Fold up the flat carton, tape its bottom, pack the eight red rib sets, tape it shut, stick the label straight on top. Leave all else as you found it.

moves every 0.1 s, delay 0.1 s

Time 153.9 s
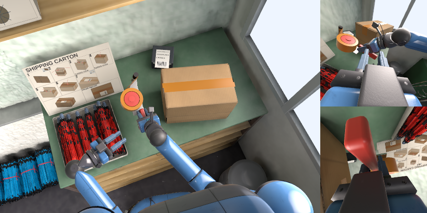C568 R482823368465560572408495460026e557786268 L462793331576517563564500423030e469789234

R505504496
L500500500
hold
R499498500501500502500
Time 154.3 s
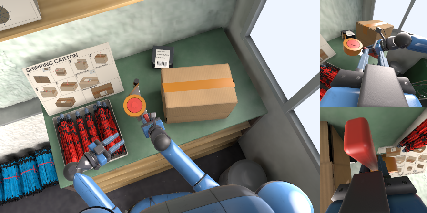C568 R485827365466561572410501456026e560787265 L461793330576517563564500423030e470789234

hold
R500509499497500499500
R500528500490500496500 L500499499
R499537501487500495500
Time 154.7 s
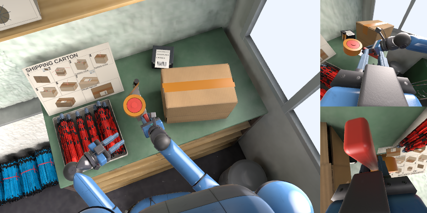C568 R485829365466563570410500456026e559787266 L461793330576517563564500423030e470789234

R499535500489500496500
R500529499493500498500
R500523499
R500514499
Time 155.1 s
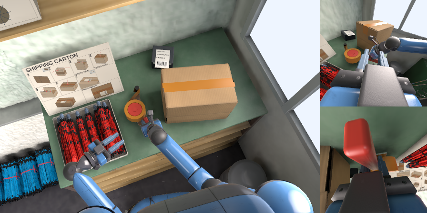C568 R485845366471576558410499456026e554785273 L460793330576517563564500423030e470789234

hold
hold
R500499499
R500499499500500500500
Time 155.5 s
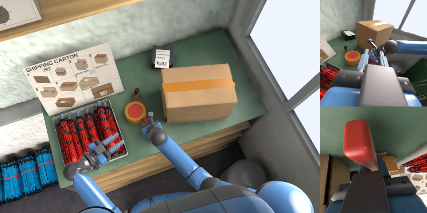C568 R485849365470576558410499456026e553784274 L461793329576517563564500423030e470789234

hold
hold
R501500500499500500524 L501499499500500500540
L501499500500500500540
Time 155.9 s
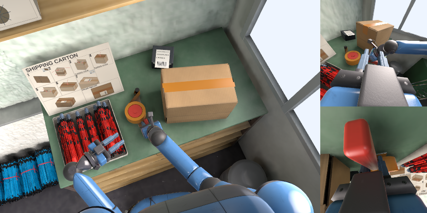C568 R484849365471576558410499456026e553784273 L461793330576517563564500423030e470789234

L500500500500500500540
L500500500500500500540
L500500500500500500540
L500500500500500500540
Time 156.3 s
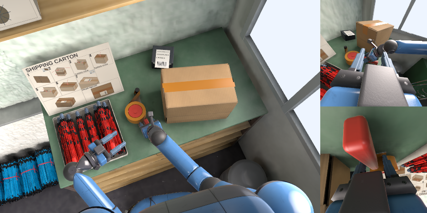C568 R485849366471576558410499456050e553784274 L461793330576517563564500423058e470789234

L500500500500500500529
hold
hold
hold
R500492500
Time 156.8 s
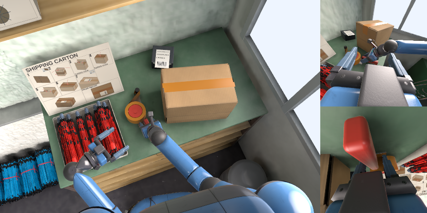C568 R485849366471576558410499456050e553784274 L461793330576517563564500423094e470789234

R500479500
R500468500 L500499499
R500461500
R501463494499501503500 L504499504499497501500
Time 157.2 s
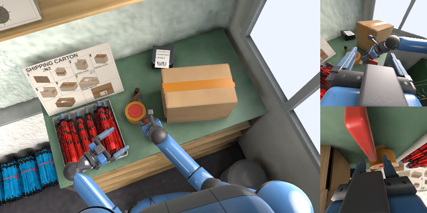C568 R485841366471576558410499456050e554785272 L461793330576517563564500423094e470789234

R503473485498502507500 L511499512497492503500
R507487476494504512500 L519500520494485505500
R512499470490507519500 L526501525492478506500
R515504471488510523500 L527502523492476506500
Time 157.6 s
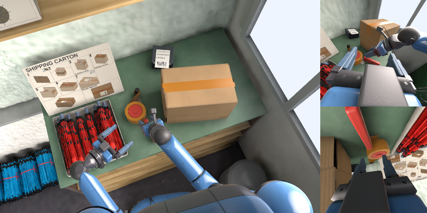C568 R486829359465575555409487460050e559787267 L465793335567524571573499432094e472788229

R516502479486511523500 L523503517494477505500
R516499488484512522500 L517504511497479504500
R516497494483513522500 L512505507499481503500
R516496497483513521500 L509505504501483502500
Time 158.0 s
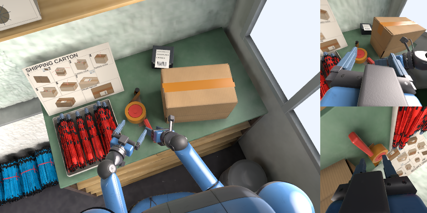C568 R492830350449571548414454478050e569789256 L475794342541535584590500457094e470786215

R517495500483514520500 L509504502504485502500
R517493501484513520500 L510504501506488502500
R518492502485512520500 L509504500506490501500
R516492502486511518500 L507504500506492501500
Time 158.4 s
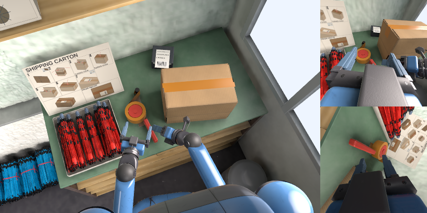C568 R500827349435563543437424514050e572789251 L480797344515532593598505482094e462785210

R512493502488509514500 L506504500505495501500
R510494502491507511500 L504505500504497500500
R509494502492506511500 L503505500504497500500
R510495501492506511500 L503505499504497500500
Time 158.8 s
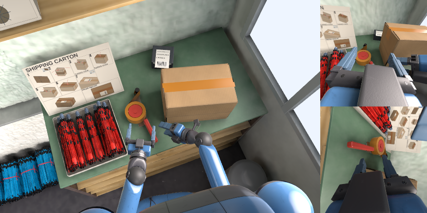C568 R507824350427554542459416537050e573789249 L483799344507525597599506491094e458784210

R510494501492506511500 L502505499504497500500
R510494501492506511500 L501506500504497500500
R510494500492506511500 L501507500504498500500
R509494500493506511500 L501506500505498500500
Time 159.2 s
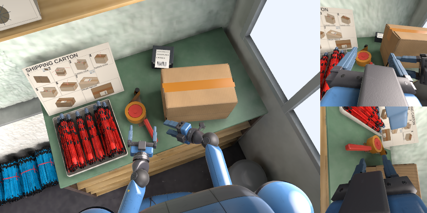C568 R511821350422546543479416550050e573789247 L484801344503519598600507496094e456784211

R509493501493506511500 L500506500505497500500
R509493501493506511500 L499506500505498500500
R509493500492506512500 L498506500505498500500
R511493500491507514500 L498507500506497500500
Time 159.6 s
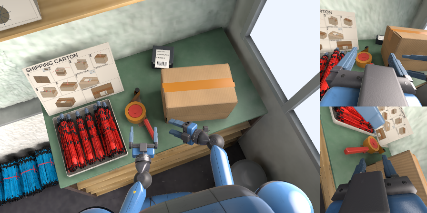C568 R515818350419537546498420560050e573789245 L484804344499511599600507500094e455785212

R514490500489509518500 L497508500509497500500
R516489500487511522500 L497509499512498499500
R517489501486512523500 L499510498512500499500
R515492501488510520500 L501508498510501499500
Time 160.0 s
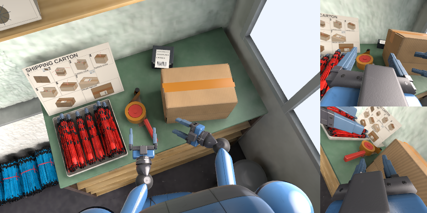C568 R521814350417522552528435571050e573788241 L483808344495498600600506505094e455786215

R508496500494505511500 L501504499506501499500
hold
hold
hold
